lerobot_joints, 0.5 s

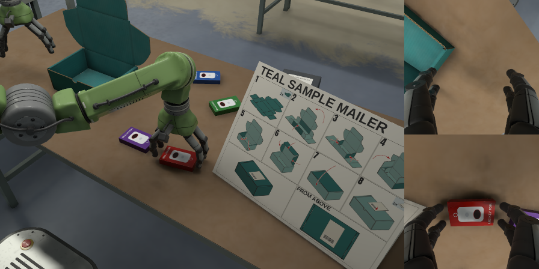R joints 35 -23 68 57 135 127 -3, 397 -418 807, 0 0 -100, -22 97 0, 104, tips 18 -60 147, 18 60 147, -18 60 147, -18 -60 147. L joints 0 -30 86 57 60 -148 10, 452 199 905, 0 0 -100, -65 76 0, 126, tips 19 73 147, 18 -73 147, -18 -73 147, -18 73 147. Torso joints 697. Base. Camera -156 -833 1494, 63 39 -67, 53 -85 0
{"right_j1.pos": 34.9, "right_j2.pos": -22.7, "right_j3.pos": 67.6, "right_j4.pos": 56.6, "right_j5.pos": 135.2, "right_j6.pos": 126.8, "right_j7.pos": -2.8, "right_grip.pos": 83, "right_thumb_x.pos": 18.5, "right_thumb_y.pos": -59.7, "right_thumb_z.pos": 146.9, "right_index_x.pos": 18.4, "right_index_y.pos": 60.4, "right_index_z.pos": 147.0, "right_middle_x.pos": -18.4, "right_middle_y.pos": 60.4, "right_middle_z.pos": 146.9, "right_ring_x.pos": -18.4, "right_ring_y.pos": -60.5, "right_ring_z.pos": 146.9, "left_j1.pos": 0.5, "left_j2.pos": -30.0, "left_j3.pos": 85.8, "left_j4.pos": 56.8, "left_j5.pos": 60.1, "left_j6.pos": -147.5, "left_j7.pos": 10.1, "left_grip.pos": 100, "left_thumb_x.pos": 18.7, "left_thumb_y.pos": 72.9, "left_thumb_z.pos": 147.0, "left_index_x.pos": 18.4, "left_index_y.pos": -73.4, "left_index_z.pos": 146.7, "left_middle_x.pos": -18.4, "left_middle_y.pos": -72.7, "left_middle_z.pos": 146.9, "left_ring_x.pos": -18.4, "left_ring_y.pos": 73.4, "left_ring_z.pos": 146.8, "t1.pos": 697.1, "forward.pos": 0.0, "left.pos": 0.0, "turn_left.pos": 0.0}

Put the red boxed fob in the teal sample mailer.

{"right_j1.pos": 34.9, "right_j2.pos": -22.2, "right_j3.pos": 65.2, "right_j4.pos": 57.0, "right_j5.pos": 136.9, "right_j6.pos": 124.1, "right_j7.pos": -1.1, "right_grip.pos": 69, "right_thumb_x.pos": 18.5, "right_thumb_y.pos": -52.9, "right_thumb_z.pos": 147.0, "right_index_x.pos": 18.4, "right_index_y.pos": 50.9, "right_index_z.pos": 146.8, "right_middle_x.pos": -18.4, "right_middle_y.pos": 50.8, "right_middle_z.pos": 146.7, "right_ring_x.pos": -18.4, "right_ring_y.pos": -52.4, "right_ring_z.pos": 146.7, "left_j1.pos": 0.5, "left_j2.pos": -30.0, "left_j3.pos": 85.8, "left_j4.pos": 56.8, "left_j5.pos": 60.1, "left_j6.pos": -147.5, "left_j7.pos": 10.1, "left_grip.pos": 100, "left_thumb_x.pos": 18.7, "left_thumb_y.pos": 72.3, "left_thumb_z.pos": 147.2, "left_index_x.pos": 18.4, "left_index_y.pos": -73.3, "left_index_z.pos": 146.7, "left_middle_x.pos": -18.4, "left_middle_y.pos": -72.7, "left_middle_z.pos": 147.0, "left_ring_x.pos": -18.4, "left_ring_y.pos": 73.3, "left_ring_z.pos": 146.9, "t1.pos": 697.1, "forward.pos": 0.0, "left.pos": 0.0, "turn_left.pos": 0.0}
